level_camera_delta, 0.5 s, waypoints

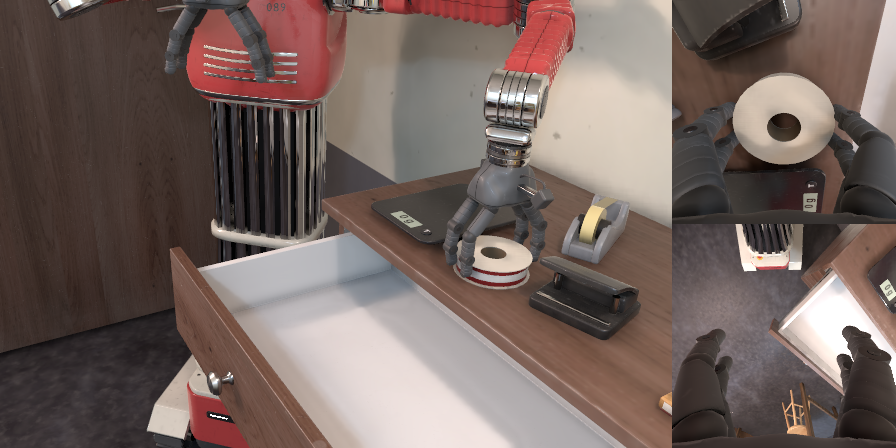R -172 241 1030, 0 100 0, 97 0 -26, 126, tips 18 -74 147, 18 74 147, -18 74 147, -18 -74 147. L 245 469 869, 0 100 0, -91 0 -42, 102, tips 18 59 147, 18 -60 147, -18 -58 147, -18 59 147. Camera 1314, 1 44 90, 100 -3 0

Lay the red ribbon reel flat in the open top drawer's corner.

R500500500 L473453502500490500484t500495501i500508501m500509501r500491501
